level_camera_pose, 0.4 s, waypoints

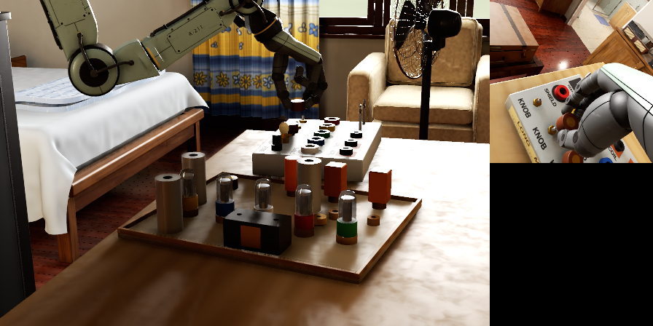R 110 321 1575, 0 100 -1, 97 0 25, 23, tips 19 35 148, 31 76 150, 8 77 149, -13 52 68. Camera 433, -1 28 96, 100 2 0
R528580644500600499597500525023t500500500i500500500m500500500r500500500

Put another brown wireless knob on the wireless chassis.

R528586645500600500597500525008t502520494i498489497m499492497
